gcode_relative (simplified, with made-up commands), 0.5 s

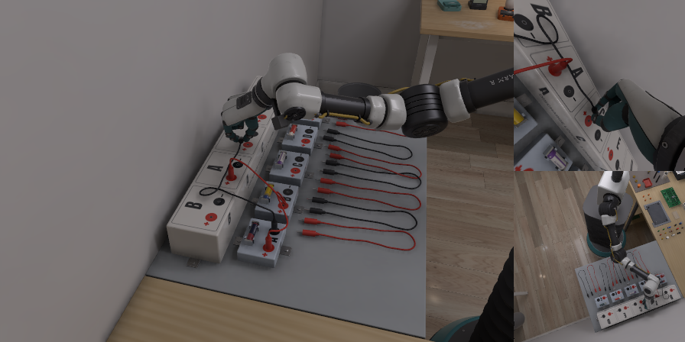R 519 -656 935, -18 -28 -94, 84 -54 0, 1, tips 15 34 124, 16 57 126, 7 44 64, -10 41 58, -21 40 52. Base. Camera 981 147 1576, -42 -66 -63, -84 54 -2

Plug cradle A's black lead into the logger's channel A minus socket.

G91 G1 X4.5 Y14.4 Z16.0 A21.3 B-12.7 C-3.0 S0.0
M100 (thumb) 0.8 2.2 -1.4
M100 (index) 0.5 -2.8 -1.6
M100 (middle) 0.1 1.0 -0.8
M100 (ring) 0.4 1.3 -1.3
M100 (little) -0.4 0.7 -1.1
